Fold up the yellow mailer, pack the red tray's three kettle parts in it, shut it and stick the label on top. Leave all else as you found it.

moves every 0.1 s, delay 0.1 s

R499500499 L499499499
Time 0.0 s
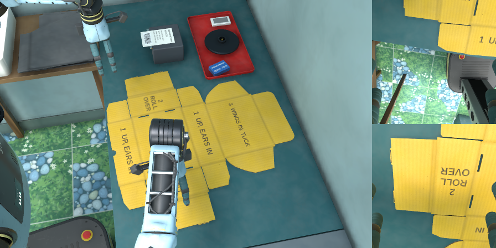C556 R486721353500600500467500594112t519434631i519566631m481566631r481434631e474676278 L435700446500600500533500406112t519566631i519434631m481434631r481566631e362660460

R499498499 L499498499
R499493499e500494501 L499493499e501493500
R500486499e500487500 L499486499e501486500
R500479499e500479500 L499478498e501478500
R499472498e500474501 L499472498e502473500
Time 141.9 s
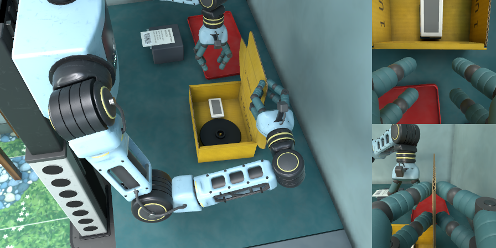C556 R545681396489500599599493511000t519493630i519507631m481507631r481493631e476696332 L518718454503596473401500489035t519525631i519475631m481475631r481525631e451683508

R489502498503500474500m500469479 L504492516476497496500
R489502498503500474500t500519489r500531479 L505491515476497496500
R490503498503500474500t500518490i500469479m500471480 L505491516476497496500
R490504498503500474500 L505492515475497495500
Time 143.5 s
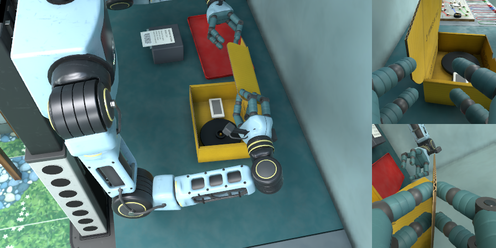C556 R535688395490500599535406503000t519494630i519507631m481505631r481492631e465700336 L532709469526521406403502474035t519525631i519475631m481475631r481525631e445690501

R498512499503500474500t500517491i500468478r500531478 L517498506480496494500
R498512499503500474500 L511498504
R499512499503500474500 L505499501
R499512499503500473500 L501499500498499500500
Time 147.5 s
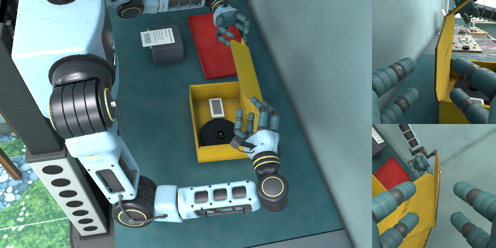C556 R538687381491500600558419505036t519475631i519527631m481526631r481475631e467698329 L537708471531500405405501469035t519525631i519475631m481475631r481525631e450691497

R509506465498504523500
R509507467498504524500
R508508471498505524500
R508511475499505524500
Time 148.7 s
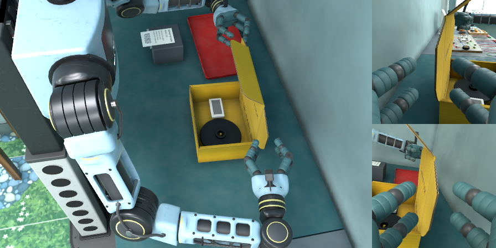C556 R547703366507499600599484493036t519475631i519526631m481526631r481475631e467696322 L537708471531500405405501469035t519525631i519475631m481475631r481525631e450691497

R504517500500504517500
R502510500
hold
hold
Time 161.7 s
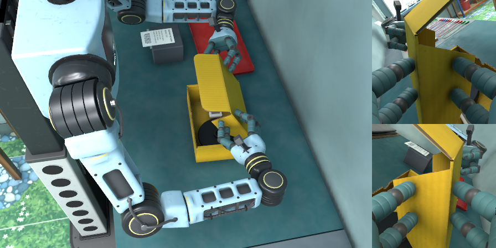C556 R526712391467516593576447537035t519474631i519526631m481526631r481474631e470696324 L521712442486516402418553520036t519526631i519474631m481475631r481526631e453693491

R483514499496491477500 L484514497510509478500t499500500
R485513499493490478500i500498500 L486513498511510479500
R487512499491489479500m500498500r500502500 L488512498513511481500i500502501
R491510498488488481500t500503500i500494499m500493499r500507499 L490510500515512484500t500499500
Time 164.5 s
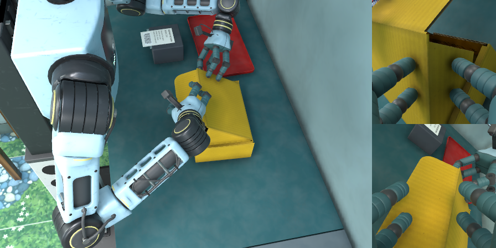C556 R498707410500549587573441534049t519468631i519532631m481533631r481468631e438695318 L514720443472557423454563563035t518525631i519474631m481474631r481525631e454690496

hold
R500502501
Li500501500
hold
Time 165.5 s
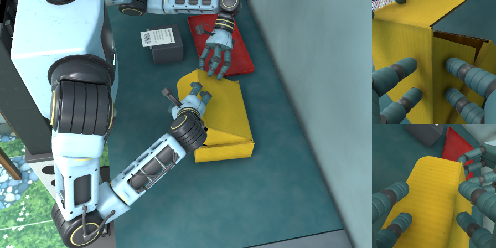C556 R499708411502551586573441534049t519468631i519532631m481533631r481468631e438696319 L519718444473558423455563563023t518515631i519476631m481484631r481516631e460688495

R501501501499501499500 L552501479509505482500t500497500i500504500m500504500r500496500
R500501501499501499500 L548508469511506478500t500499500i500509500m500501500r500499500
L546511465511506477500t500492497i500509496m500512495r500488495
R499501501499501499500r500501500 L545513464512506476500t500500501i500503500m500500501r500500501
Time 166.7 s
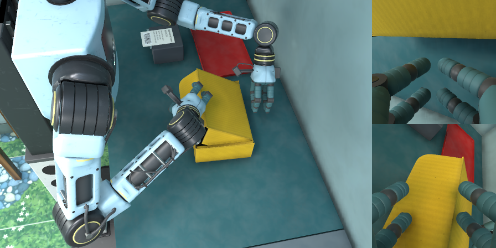C556 R500710412506555583573441533049t519468631i519532631m481533631r481467631e437696320 L553734418500582443500557582007t518511631i519489631m481489631r481511631e480683474

hold
L497503499500500500500
Rr500501500
hold
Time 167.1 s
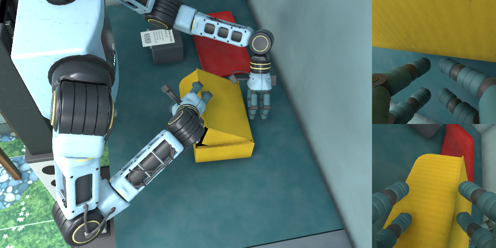C556 R500710412507555583573441533049t519468631i519532631m481533631r481467631e437696320 L551737417500582443500557582006t518511631i519489631m481489631r481511631e479683473

hold
hold
Rr500502501
L499499502
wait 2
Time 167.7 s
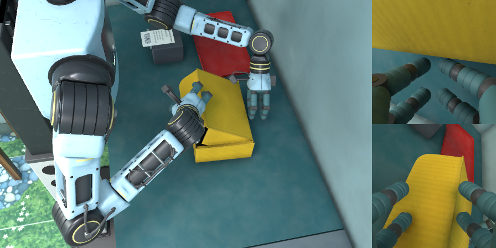C556 R500710412507555583573441533049t519468631i519532631m481533631r481468631e437696320 L551737417500582443500557582006t518511631i519489631m481489631r481511631e479683474

Rr500501500
hold
hold
R504506502497502498500 L497500500
R508511503494504497500 L494500500
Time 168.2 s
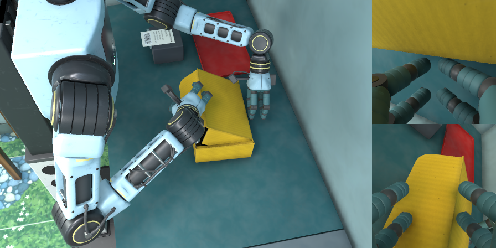C556 R500710412507555583573441533049t519468631i519532631m481533631r481468632e437697320 L551737417500582443500557582006t518511631i519489631m481489631r481511631e479684474

R513516505492506494500r500501499 L494500500
R514518505492507492500r500500499
R512519504493507489500
R507520503495506487500
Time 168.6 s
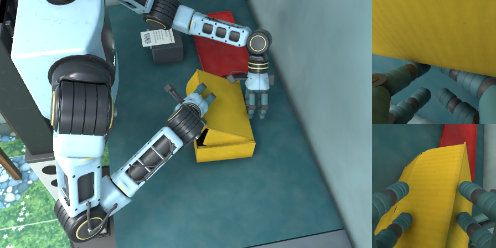C556 R504715414517561577571438533049t519468631i519532631m481533631r481467631e438698323 L550737417500582443500557582006t518511631i519489631m481489631r481511631e478684474

R501522501498504485500
R496521500500502485500
R493516499500501494500
R492510499499500505500
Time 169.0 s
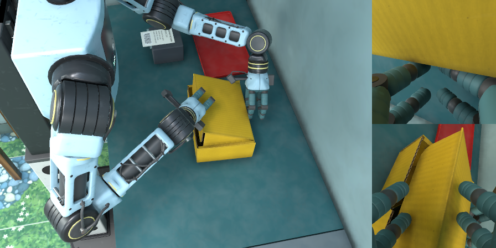C556 R504722414528560575563430532049t519468631i519532631m481533631r481467630e432696322 L550737417500582443500557582006t518511631i519489631m481489631r481511631e478684474

R493505499498500515500r500501501
R494503499497500519500r500501501
R494503499497500521500 Li500500501
R493504499497499521500m500498500e515508513
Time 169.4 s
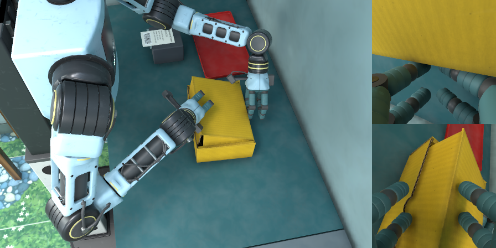C556 R502724413517565574574442533049t519468631i519532631m481535631r481468631e435697323 L550737417500582443500557582006t518511631i519489631m481489631r481511631e478684474

R494506500498499522500m500497500 L498499500
R494509500498500521500m500496500r500499500
R495514500498500519500m500495500
R496517500498500515500m500494500
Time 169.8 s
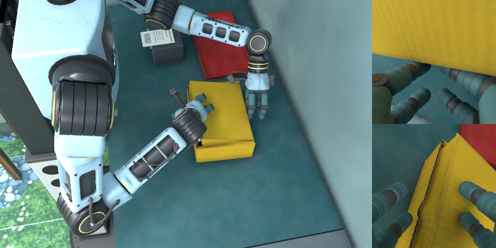C556 R501726413502569573585461534049t519468631i519532631m481535631r481468631e439699327 L550737417500582443500557582006t518511631i519489632m481489631r481511631e478684475

R496517500
R497513500m500494500 Li500500499
R498508500
Rm500495499
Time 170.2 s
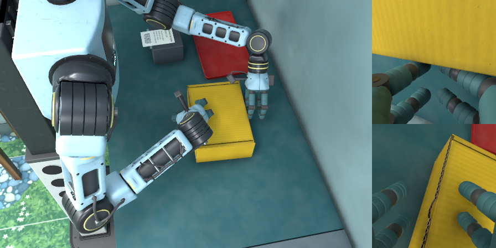C556 R500731413496569572588468535049t519468631i519532631m481533631r481468631e440700328 L550737417500582443500557582006t518511631i519489631m481489631r481511631e478685475

R499502500
hold
hold
R499491499t500505500i500495500m500494500r500505500 L505480507500499500500t500510500i500489500m500490500r500510500
R500480499m500495500 L509462515499497499500i500487500
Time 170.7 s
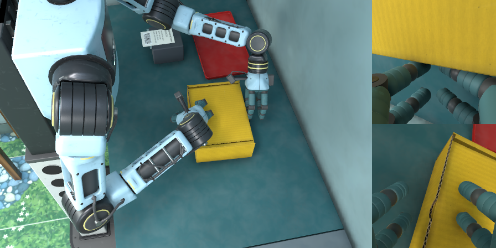C556 R500731413496569572588468535047t519469631i519532631m481531631r481468631e440700328 L550736418500582443500557582010t518513631i519487631m481487631r481513631e478684475

R503472497501501501500t500505500i500495500m500495500r500505500 L500456525497491497500
R507471495502501502500t500505500i500495500m500496500r500505500 L485463532495485495500i500496500e467512541
R513475491503503503500t500506499i500491498m500491498r500509498 L471474536494481494500i500501500
R518481488504504504500t500502500i500497500m500498500r500503500 L463480536493479493500
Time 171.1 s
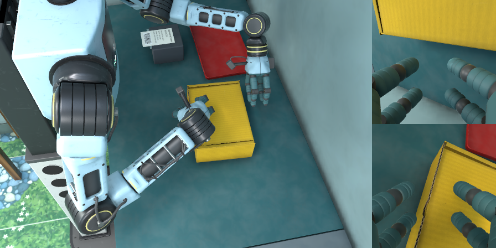C556 R502722412496568573589469533033t519476631i519525631m481525631r481475631e443700328 L548724426511580441492560579027t518521631i519478631m481479631r481520631e470687486

R522488484505505505500 L459484535492478493500
R525493482506506506500m500502501 L458486534492478493500
R527495481506506506500i500501500 L458486534492477493500
R527497481506506506500 L459486535492477493500
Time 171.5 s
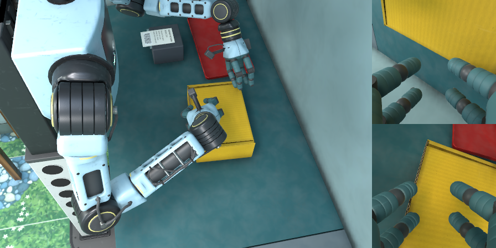C556 R509719407497564577593473526032t519476631i519524631m481524631r481476631e446700327 L537720438532573440479567571026t518521631i519479631m481479631r481521631e449691498

R527497481506506506500e511501504 L459487535492477493500
R527498481506506506500 L459488534492477492500e423489516
R527498481506506506500 L460490534493478492500e422485509
R527498481506506506500 L461492534493478492500
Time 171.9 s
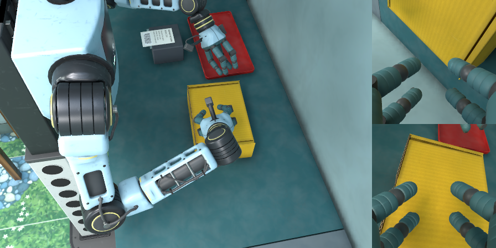C556 R518719401497558581596478519032t519476631i519524631m481524631r481476631e450700328 L525716449552565445468575558026t518521631i519479631m481479631r481521631e425688505

R527497481506506506500 L462495535493477493500
R527497481506506506500 L463499535493477493500
R527498481506506506500 L464503536493476492500
R527498481506506506500 L464506537493476492500
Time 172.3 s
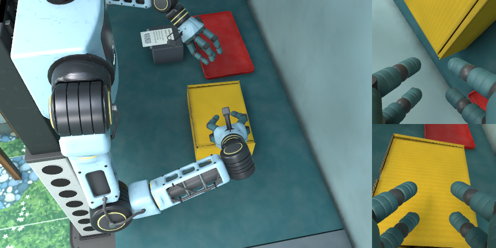C556 R527718395499552585598483512032t519476631i519524631m481524631r481476631e454700328 L514715460569556454462582543026t518521631i519479631m481479631r481521631e402681503

R527498481506507506500 L464508538493476492500e440472471
R527497481506507506500 L464509539493476493500
R527497481506507506500 L465510539494476493500
R526497481506506506500 L466510538494476493500
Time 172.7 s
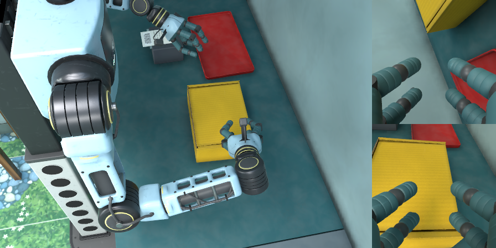C556 R535717389501546589599490504032t519476631i519524631m481524631r481476631e460700328 L504717472583547469460588526026t518521631i519479631m481479631r481521631e385672496

R523498484505505505500 L469510534495479493500e476464500
R520498486504505504500 L473510530495481495500e479478487
R517499488503504503500 L477509528496483496500e479497458
R518498487503504504500 L476508528496483496500e479515422
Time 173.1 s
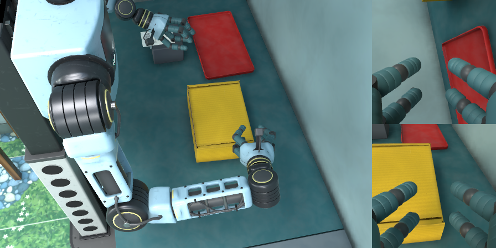C556 R542716384504542591600495498032t519476631i519524631m481524631r481476631e464699328 L496720483590540484461591512026t518521631i519479631m481479631r481521631e377664492

R520498485504505505500 L473507529495481494500e486521402
R519498486504505504500 L475506525495483493500e494517413
R513499490 L483504517497488495500e500510443
R507499495502502501500
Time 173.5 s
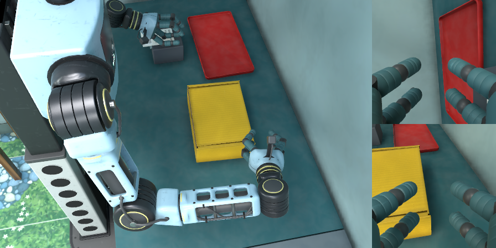C556 R548716380506538592600499494032t519476631i519524631m481524631r481476631e469698328 L489721491594535499465594501026t518521631i519479631m481479631r481521631e373670466

hold
hold
hold
hold
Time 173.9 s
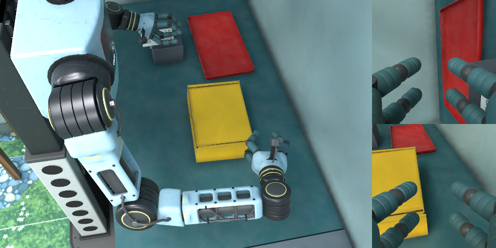C556 R549716380507537593600500493032t519476631i519524631m481524631r481476631e469698328 L488722492594534501466594500026t518521631i519479631m481479631r481521631e374670463

hold
hold
R500500500 L500500499
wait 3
L499499500
hold
hold
B496500504
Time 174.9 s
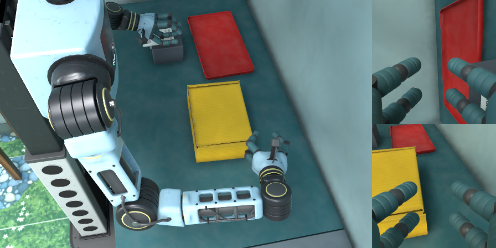C556 R549716380507537593600500493032t519476631i519524631m481524631r481476631e469698328 L488722492594534500466594500026t518521631i519479631m481479631r481521631e374670463

B484501515
B468501530
B454501541
B449501546
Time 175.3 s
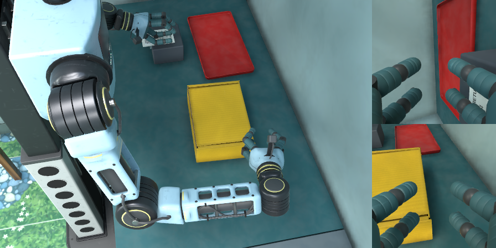C556 R543716386501537593600500499032t519476631i519524631m481524631r481476631e462698330 L475722494594535506465594498026t518521631i519479631m481479631r481521631e358670457

B452501543
B463501534
B479501519
hold
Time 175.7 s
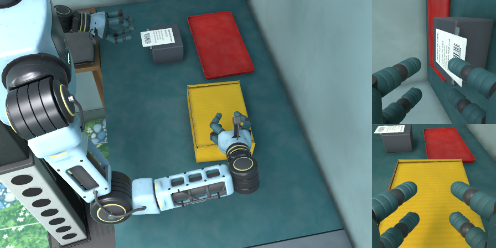C556 R523715396491537592599499510032t519476631i519524631m481524631r481476631e454698333 L443721497593533517467594494026t518521631i519479631m481479631r481521631e336670449

hold
hold
hold
hold
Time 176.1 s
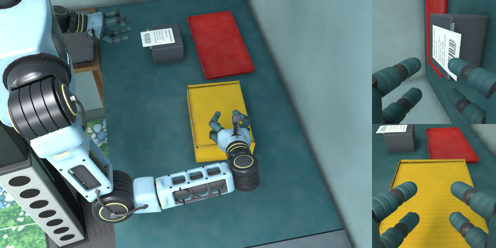C556 R525716397490537592599500510032t519476631i519524631m481524631r481476631e454698333 L446722497592534517466594494026t518521631i519479631m481479631r481521631e337670449

hold
hold
hold
L504522502501500496500
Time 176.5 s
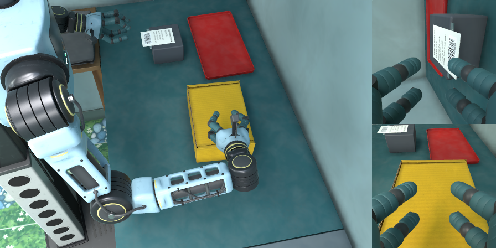C556 R524716397490537592599500510032t519476631i519524631m481524631r481476631e454698333 L445722497593534517467594494026t518521631i519479631m481479631r481521631e337670449

L509541503502500491500
L519546504502500486500
L527537503502500485500
L528522504502500488500
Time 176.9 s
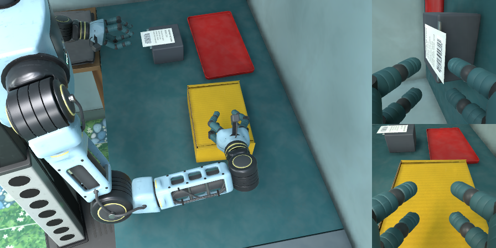C556 R524716397490537592599500510032t519476631i519524631m481524631r481476631e454698333 L448732498595525517476597496026t518521631i519479631m481479631r481521631e351684440

L525511504e525521504
L520504504501500496500e515513507
L517501503501500497500e510509507
L511500502e507506505
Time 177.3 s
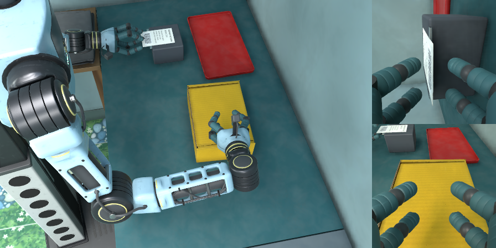C556 R524716397490537592599500510032t519476631i519524631m481524631r481476631e454698333 L456736499597516518485599497026t518521631i519479631m481479631r481521631e358690441

Le504503503
L502499500
hold
hold
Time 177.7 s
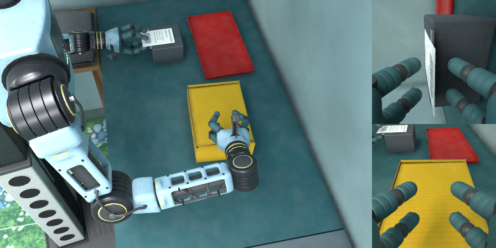C556 R524716397490537592599500510032t519476631i519524631m481524631r481476631e454698333 L459736499597514518486599498026t518521631i519479631m481479631r481521631e359690442

hold
hold
hold
L498500500
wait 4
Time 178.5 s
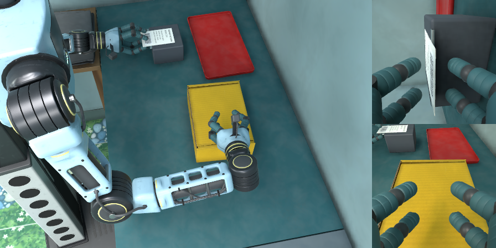C556 R524716397490537592599500510032t519476631i519524631m481524631r481476631e454698333 L458736499597514518486599498026t518521631i519479631m481479631r481521631e359690442

Lt500495500i500505500m500505500r500496500
hold
Lt500495500i500505500m500505500r500496500
Lt500495500i500505500m500505500r500496500
Lt500495500i500505500m500505500r500496500
